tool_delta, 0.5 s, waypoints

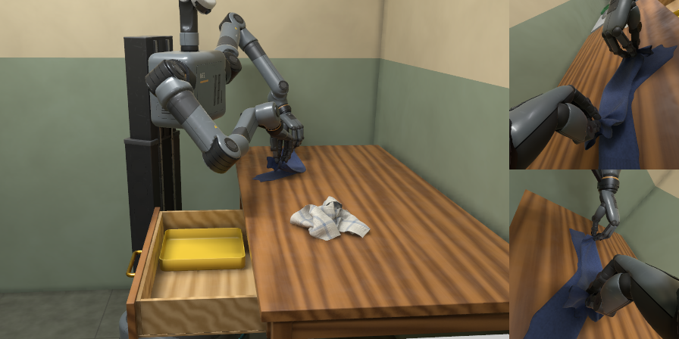R 98 508 1852, 1 100 2, 58 -2 82, 0, tips 16 33 124, 24 49 124, 6 50 125, -13 48 121. L 156 506 2056, 2 100 -3, -65 3 76, 0, tips 18 -45 120, 25 -59 125, 6 -56 125, -13 -50 121. Base. Camera 1376, 0 29 96, 100 -1 0

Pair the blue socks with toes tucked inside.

R510496533500500500500t504533485i498482491m500490494r500500500 L506510532500500500501t502481491i498518493m500509495r500500500 B500500500
